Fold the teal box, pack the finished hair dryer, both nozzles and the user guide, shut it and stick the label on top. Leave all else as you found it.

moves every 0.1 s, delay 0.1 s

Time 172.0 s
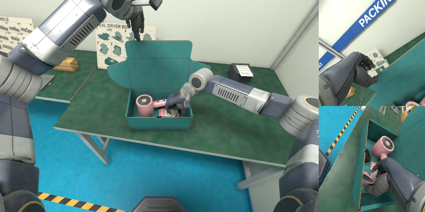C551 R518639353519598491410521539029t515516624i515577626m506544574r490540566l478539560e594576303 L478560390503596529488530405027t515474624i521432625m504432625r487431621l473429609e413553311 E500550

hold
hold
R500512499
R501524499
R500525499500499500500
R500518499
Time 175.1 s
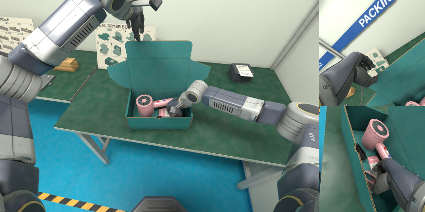C551 R517649354513598484436520574020t515524624i515573625m506544565r490541558l478541553e593580302 L478560390503596529488530405027t515474624i521432625m504432625r487431621l473429609e413553311 E500550

hold
hold
R500499499t500504500i500497500
R500496499t500501500i500499500m500499500l500499500
R500485500t500498500i500501500e499490504
R500471500t500496500i500503500e501482505
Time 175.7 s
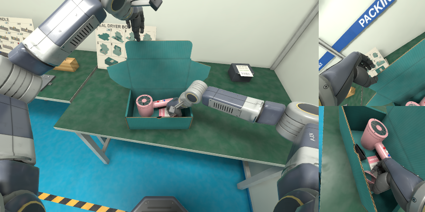C551 R517648354513598484436521574019t515524625i515573625m506544564r490542557l478541552e594578302 L478561390503596529488530405027t515474625i521432625m504432625r487431621l473429609e413553311 E500550

R499458500500499500500t500494500i500503500m500500504r500499503l501499502e503477504
R501450499m500500506r500499504l501499504
R506450500500501503500m500500506l500499503
R513457502500505506500m500500506
R519472504501510509500r500500502l500500502e518496485
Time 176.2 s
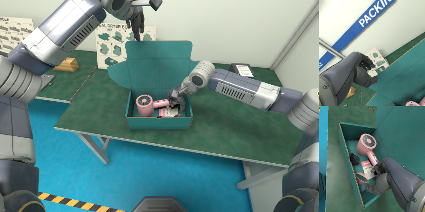C551 R519624355510598484436518575026t515518624i515575625m506543570r490541561l478540555e599568301 L478560390503596529488530405027t515474625i521432625m504432625r487431621l473429609e413553311 E500550

R523485505501513511500m500500503e522503479
R524490505501514512500r500500502
R523491504501515512500m500500501r500500502l500500502
R523492504501515512500
R523492504501514512500r500500502
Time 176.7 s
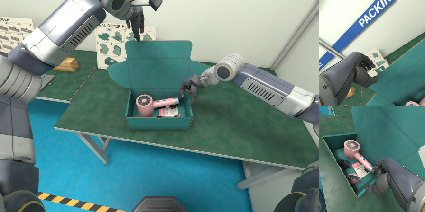C551 R532615358482598488458504591026t515518624i515576625m506543574r490541564l478539558e610573288 L478560390503596529488530405027t515474625i521432625m504432625r487431621l473429609e413553311 E500550

R523492504501514512500r500500502l501500501
R524491504501514512500e511510477
R524491504501514511500
R522492504501514511500
R522492504501514512500
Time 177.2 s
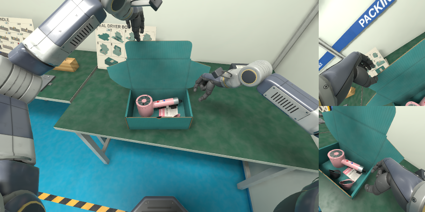C551 R544611362458591498484495599026t515518624i515576625m506543574r490541566l479539559e616580274 L478561390503596529488530405027t515474625i521432625m504432625r487431621l473429609e413553311 E500550

R523492503501514512500
R523492503501514512500
R522491503501515511500e503510482
R522491504501515511500e502508484
R522492503501514512500e500510484
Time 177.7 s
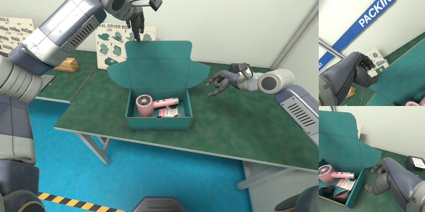C551 R555606364442580512510493599026t515518624i515576625m506543574r490541566l479539559e618586263 L478560390503596529488530405027t515474625i521432625m504432625r487431621l473429609e413553311 E500550

R522493503502514512500e499512484
R521492503502514511500
R521492504501514512500
R520492507501514512500
R515493519501513510500
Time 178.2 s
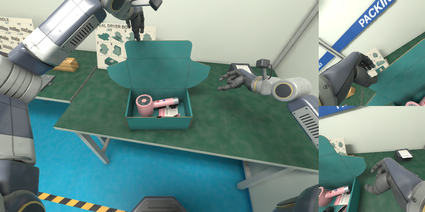C551 R567602368430565531538496592026t515518624i515576625m506543574r490541566l479539559e617593255 L478560390503596529488530405027t515474624i521432625m504432625r487431621l473429609e413553311 E500550

R507494533501511508500e496498523
R497497544500506505500e493492540
R490498546e490490544
R491499529e493492529
hold
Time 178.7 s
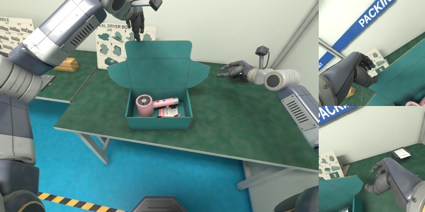C551 R567600389428557540549501587026t515518624i515576625m506543574r490541566l479539559e613590271 L478561390503596529488529405027t515474624i521432625m504432625r487431621l473429609e413553311 E500550

R499498498
hold
hold
hold
hold
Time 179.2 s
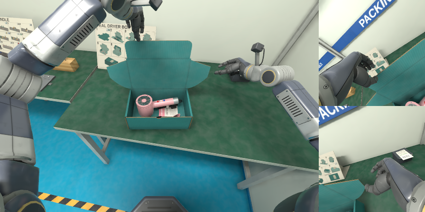C551 R567600389429557540550500587026t515518624i515576625m506543574r490541566l479539559e613590272 L478560390503596529488530405027t515474625i521432625m504432625r487431621l473429609e413553311 E500550

R499500499
hold
R499499499
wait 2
Rt500499500i500502501m500500501
Rt499493501i501508501m500501511r499500503l500499501
Rt499482501i502518501m499510532r499501525l501497514
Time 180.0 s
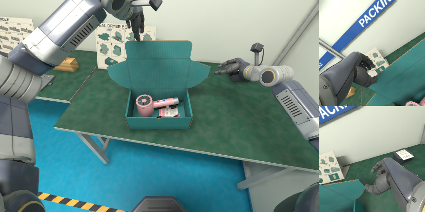C551 R567600389429557540550500587029t515517625i515579626m506543577r490541566l479539559e613590272 L478560390503596529488530405027t515474625i521432625m504432625r487431621l473429609e413553311 E500550

Rt500475499i505522499m498538547r497526551l499509538
Rt500477498i505521498m498560539r495555551l494540547
Ri502510499m499553519r498563529l492567527
Ri502506499r500543506l491555506
Rm500510499r502518498l499527495
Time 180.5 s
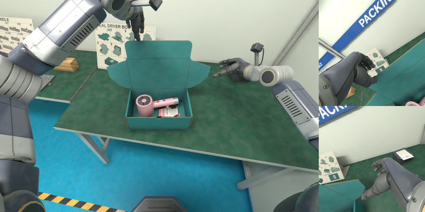C551 R567600389429557540549500587096t515489623i520604625m504601626r486595623l473587609e613590272 L478560390503596529488530405027t515474624i521432625m504432625r487431621l473429609e413553311 E500550

Rr501507499l501508496
Rl502503498
Rt500512502i500492501m500492500r500492500l500496502 L499506498501500500500t500495500i500505500m500505500r500505500l500505500
Rt500516502i500488501m500488500r500488500l500490505 L499517495502500499500e492511497
Rt500514501m500489500r500489500l500489505 L499521495502500499500t500495500i500505500m500505500r500505500l500505500e492513497
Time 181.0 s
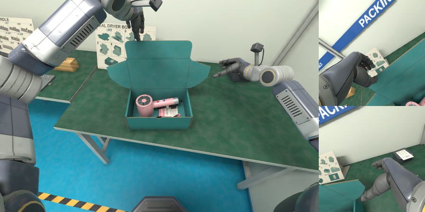C551 R567600389429557540549500587091t515494624i521599626m504602626r488602622l473598605e613590272 L478563390504595530488530406023t515472625i521434625m504434626r487433622l473431609e411555310 E500550

Rt500509500i500495499m500489500r500489500l500488503 L498518497t500495500i500505500m500506500r500505500l500505500e495511498
Rt500508499i500494499m500488500r500488500l500489501 L499511498t500495500i500505500m500505500r500505500l500505500
Rt500510500i500491500m500488500r500489500l500496500 L500505498t500495500i500505500m500506500r500505500l500505500
Rt500504500i500490500m500489500r500490500l500497499 Lt500495500i500505500m500506500r500505500l500505500
Rt500504500i500491500m500495500r500495500 Lt500495500i500505500m500506500r500505500l500505500
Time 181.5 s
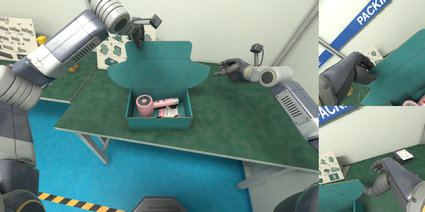C551 R567600389429557540550500587056t515512625i521584626m504582626r488583622l473583609e613590272 L479570389504595532488532406006t515464625i521442626m504443626r487442622l472440609e410559310 E500550

Rt500502500i500496500m500497500r500496500 Lt500495500i500506500m500506500r500505500l500505500
Rt500503500i500497500 Lt500495500i500506500r500505500l500505500
Ri500498500m500498500 Lt500494498i500504499m500502499r500507500l500507500
Rt501507499i500494499m500497499 Lt502482492i499509495m500504497
Rt500501500i500500499m500499500 L498501495505500500500t503471486i498516492m501506496
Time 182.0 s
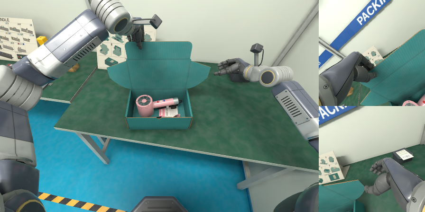C551 R567600389429557540549500587047t515516625i521577626m504578625r488579622l473581609e613590272 L479570389504595531488532406000t515462625i521446627m504449625r487450622l472448609e410559310 E500550

Ri500501500m500501500 L498502488512500499500t504469484i499515491m501507496r501505498
L498502484514500498500t503470486i499516493m501509496r501506497l501503499
L498503486512500497500
L499504489511500498500
L498505490510499498500r502506497l502504499e492513493
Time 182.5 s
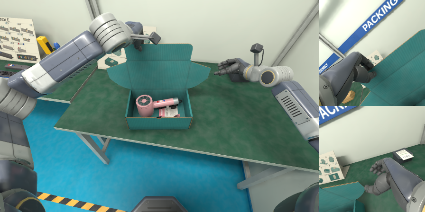C551 R567600389429557540549500587048t515516625i521578626m504579625r488579622l473581609e613590272 L479571384506587550488550414000t515460624i519447625m505449625r487450622l472448610e403567305 E500550

L498507490510499498500
L498508491510499498500
L498510492509499498500
L498511493509499498500
L498513493509499498500
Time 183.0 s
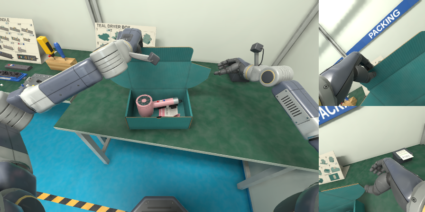C551 R567600390429557540549500587048t515516625i521578626m504579625r488579622l473581609e613590273 L479572379508574567489568427000t515460624i519446626m505448625r488450622l472448610e399575302 E500550

L498515494509499497500
L497516496509499497500
L498517497509499497500e498526488
L498518497509499497500t504471485i501517492m500509495r501505497l501504498e500525488
L498518497508499497500
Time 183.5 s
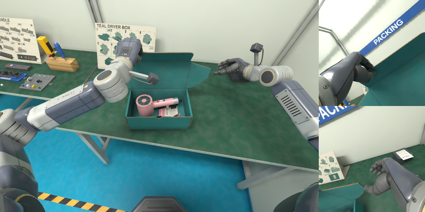C551 R567600390429557540549500587048t515516625i521578626m504579625r488579622l473581609e613590273 L478575376510560579491580440000t515459624i518446626m505448626r488449622l472449610e397587296 E500550

L498517497508499498500
L497515497509499498500r500504498l500501500
L497515497509499497500
L497515498509499497500
L497515499509499498500
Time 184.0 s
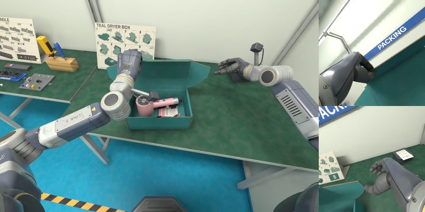C551 R567600390429557540550500587048t515516625i521578626m504579625r488579622l473581609e613590273 L479580373512543590493590458000t514459624i517447625m504448625r487449622l472450609e398600287 E500550

L497516500509499498500e504518486
L497516501509500497500
L497515501509500497500
L497515501508499498500
L497516501508499498500
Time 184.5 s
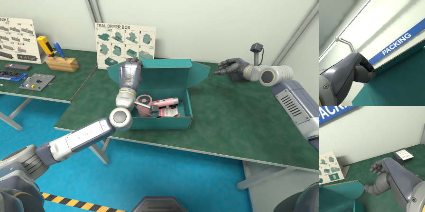C551 R567600390429557540549500587048t515516625i521578626m504579625r488579622l473581609e613590272 L479586372512525596496597476000t514460624i517448625m504448625r487448622l472450609e401608281 E500550

L497515502509500498500i503515494l499500500
L497515503509500498500
L497515504509500497500
L498515504509500497500i497513494l502502499
L498513504506500498500
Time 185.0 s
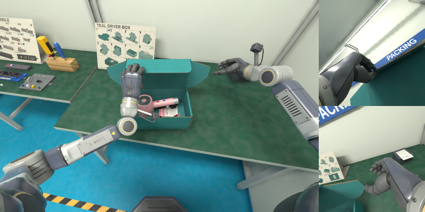C551 R567600390429557540550500587048t515516625i521578626m504579625r488579622l473581609e613590273 L478590373512507599499600493000t515461624i524449625m504447625r487448622l471450609e404611281 E500550

hold
L498506502
Lt505468484l500501500
hold
hold
L497497501490500500500t504475489i501510495m501508496r501504498
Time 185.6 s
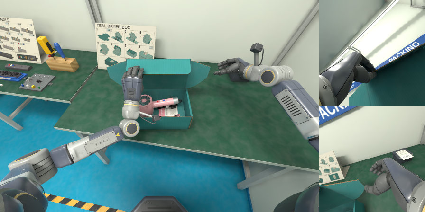C551 R567600390429557540549500587048t515516625i521578626m504579625r488579622l473581609e613590273 L479591373512502599499600499000t514461624i519448625m504446625r487447622l471451609e405611282 E500550

L497488500482500501500t501491497i500504499m500503499r500501500l501500500e491498493
L497484498480500502500t500501500i500499500m500499500r500499500l500499500e491496496
L497482498480500502500t500502500i499498500m500497500r500497500e493492502
L497480499480500502500t500503500i499497500m500496500r500496500l500496500e494485512
L498478498481501502500t500504500i499496500m500495500r500495500l499496500e493475521
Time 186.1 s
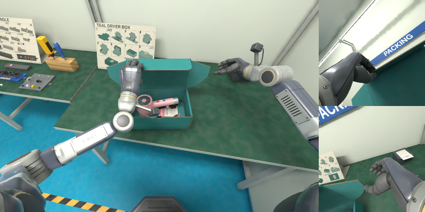C551 R567600389429557540549500587048t515516625i521578626m504579625r488579622l473581609e613590272 L478583372511535593496594465003t514463624i519445625m504444625r487445622l471449609e401607282 E500550

L500475493482501502500t500511500i500487500m500488500r500489500l500478500e492468525
L499474487483500501500t500518500i501479499m500482500r500480500l500478500e493466524
L489484486485500496500t500518500i502482500r501484500l501480500e491480508
L478498490487499489500i502488500m500488500r501490500l500488500e487496490
L471507496489498485500i501496500r501494500l501493499
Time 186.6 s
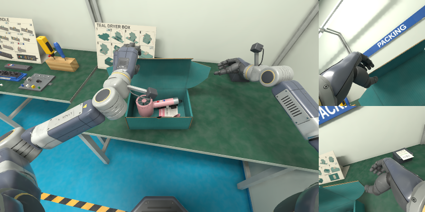C551 R567600389429557540550500587048t515516625i521578626m504579625r488579622l473581609e613590272 L473575367515560578500579439044t514483625i520423625m504425625r487425622l471423610e395595288 E500550

L469511501490498485500t501502500l501496499
L469513503490499485500
L469513503490498485500e488506475
L470513502490498485500e488503476
L470513502490498485500e490503477
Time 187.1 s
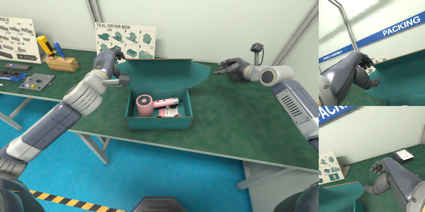C551 R567600389429557540549500587048t515516625i521578626m504579625r488579622l473581609e613590272 L458583368531568566523562425048t515485625i521422625m504421625r488421622l472419609e389600273 E500550

L469513502490498484500e491502477
L469513502490498485500e490500478
L469513502490498485500e491497480
L470513502490498485500
L470514502490499485500
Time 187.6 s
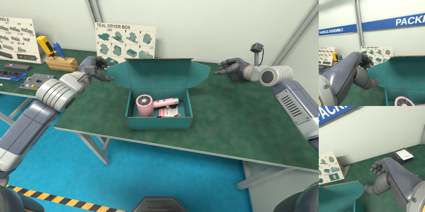C551 R567600389429557540549500587048t515516625i521578626m504579625r488579622l473581609e613590272 L441590369550567555541537417048t515485625i521422625m504421625r488421622l472419609e384600261 E500550

L470514502490499485500
L470514502490498485500
L471514504490498485500e493492493
L475513514490498486500
L482511526491499488500
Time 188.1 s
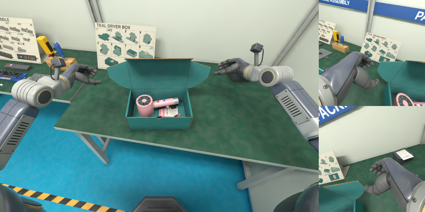C551 R567600389429557540550500587048t515516625i521578626m504579625r488579622l473581609e613590272 L427597371565561545550510414048t515485625i521422625m504421625r488421622l472419609e381596257 E500550

L496507538495500493500
L508502543e508488541
L509499528500499500500e506491527
Le502496510
hold
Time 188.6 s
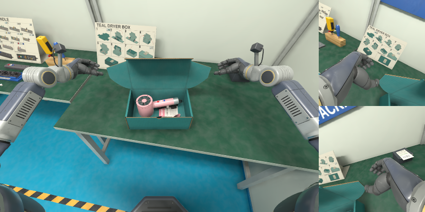C551 R567600389429557540549501587048t515516625i521578626m504579625r488579622l473581609e613590271 L427600388570558542551500414048t515485625i521422625m504421625r488421622l472419609e383592270 E500550

hold
hold
hold
L502500499
hold
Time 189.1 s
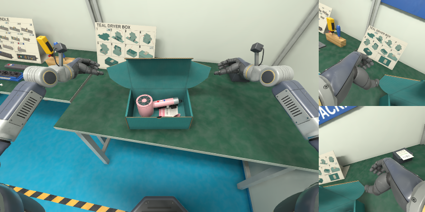C551 R567600389429557540549500587048t515516625i521578626m504579625r488579622l473581609e613590272 L427600388570558542551500414048t515485625i521422625m504421625r488421622l472419609e383592270 E500550

L501499498
hold
hold
R483498497t500505500i500495500m500496500r500496500l500495500 L517498496t500495500i500504500m500504500r500505500l500505500
R467497494i500494500m500495500r500495500l500494500 L532497494t500494500i500505500m500505500l500506500
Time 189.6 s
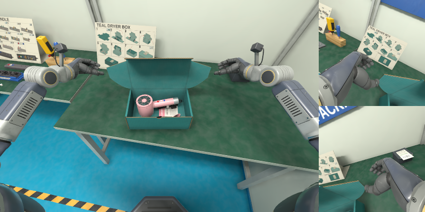C551 R564599389429557540550500587046t515516625i521577626m504578625r488578622l473580609e613590272 L430599387570558542551500414047t515484625i521422625m504422625r488422622l472420609e383592271 E500550

R468498495t500505500m500495500r500495500l500494500 L531497496t500494500m500505500r500505500l500506500
R478499498t500505500i500494500m500495500r500495500l500494500 L522498499t500495500i500504500m500505500r500506500l500506500
R486499499t500505500i500494500m500495500r500495500l500495500 L514499499t500496500i500504500m500505500r500506500l500506500e503499507
R491499499t500505500i500494500m500495500r500494500l500495500 L510500499t500496500i500504500m500505500r500506500l500506500
R495499499t500505500i500494500m500495500r500494500l500495500e499498503 L505499499t500496500i500504500m500505500r500506500l500505500
